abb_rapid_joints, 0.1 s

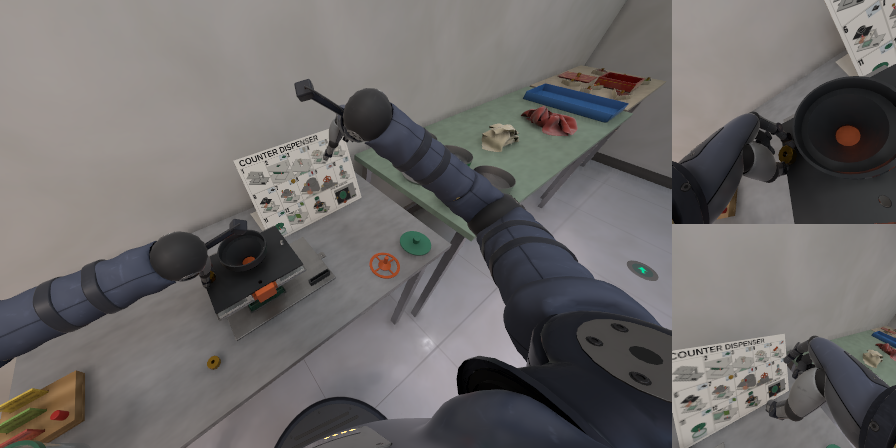R joints 63 39 -43 114 25 -95 82, 627 -206 380, 45 21 -87, 79 -54 29, 43, tips 15 7 124, 15 87 125, 6 44 74, -10 40 66, -22 39 59. L joints 71 39 -84 119 38 -101 100, 502 151 174, -1 1 -100, -90 -43 0, 4, tips 3 -33 124, 28 -60 126, 6 -45 70, -10 -42 62, -22 -40 56. Torso joints 690. Base. Head -21 47. Camera 125 -29 661, 64 -24 -73, -35 -94 0
T_ROB_R: MoveAbsJ [62.9,39.2,-43.0,113.5,25.0,-94.8,81.7], vmax, fine, tool0;
T_ROB_R: g_MoveTo 43.0;
T_ROB_R: Set_thumb [15.1,7.2,124.0];
T_ROB_R: Set_index [14.6,86.7,125.4];
T_ROB_R: Set_middle [6.2,43.7,74.0];
T_ROB_R: Set_ring [-10.1,40.3,65.7];
T_ROB_R: Set_little [-21.7,39.4,59.3];
T_ROB_L: MoveAbsJ [70.8,39.3,-83.8,119.3,38.1,-100.6,99.9], vmax, fine, tool0;
T_ROB_L: g_MoveTo 4.0;
T_ROB_L: Set_thumb [2.7,-33.5,124.2];
T_ROB_L: Set_index [27.6,-60.2,125.9];
T_ROB_L: Set_middle [6.5,-44.7,69.7];
T_ROB_L: Set_ring [-10.0,-41.7,62.0];
T_ROB_L: Set_little [-21.8,-40.3,56.0];
Set_torso [689.8];
Set_base [0.0,0.0,0.0];
Set_head [-20.8,46.8];

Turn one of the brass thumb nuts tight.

T_ROB_R: MoveAbsJ [63.0,39.2,-43.1,113.5,24.9,-94.9,81.7], vmax, fine, tool0;
T_ROB_R: g_MoveTo 42.9;
T_ROB_R: Set_thumb [14.6,7.1,124.1];
T_ROB_R: Set_index [14.5,86.9,125.3];
T_ROB_R: Set_middle [6.2,43.6,73.4];
T_ROB_R: Set_ring [-10.1,40.3,65.9];
T_ROB_R: Set_little [-21.4,39.4,59.3];
T_ROB_L: MoveAbsJ [70.8,39.4,-83.8,119.3,38.1,-100.5,99.8], vmax, fine, tool0;
T_ROB_L: g_MoveTo 1.2;
T_ROB_L: Set_thumb [-1.7,-32.9,124.2];
T_ROB_L: Set_index [31.0,-59.8,125.9];
T_ROB_L: Set_middle [6.5,-44.7,69.4];
T_ROB_L: Set_ring [-10.0,-41.7,62.1];
T_ROB_L: Set_little [-21.3,-40.4,55.5];
